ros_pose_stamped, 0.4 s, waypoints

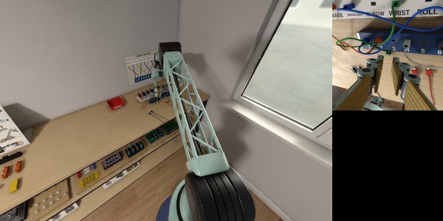R 863 -350 75, -37 34 -86, -24 -94 -26, 20. Base. Camera 47 160 751, 59 -44 -68, -60 -80 0
pose: {position: {x: 0.8629, y: -0.3501, z: 0.0749}, orientation: {x: -0.961, y: 0.092, z: 0.210, w: 0.155}}
gripper: {position: 0.0200}
base: {forward: 0.0000, left: 0.0000, turn_left: 0.000}

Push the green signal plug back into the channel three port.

pose: {position: {x: 0.8484, y: -0.3359, z: 0.0404}, orientation: {x: -0.957, y: 0.106, z: 0.221, w: 0.152}}
base: {forward: 0.0001, left: 0.0001, turn_left: 0.000}
